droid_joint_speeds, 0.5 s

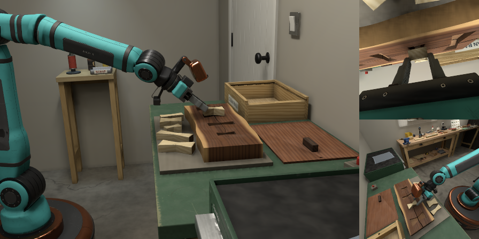R joints -7 -5 114 29 25 -36, 743 126 90, 70 29 -65, -38 93 0, 38. Camera 987 -1041 411, -26 92 -29, 97 26 -4

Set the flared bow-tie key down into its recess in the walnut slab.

[0.01, -0.01, 0.06, 0.21, -0.10, -0.21, 0.74]
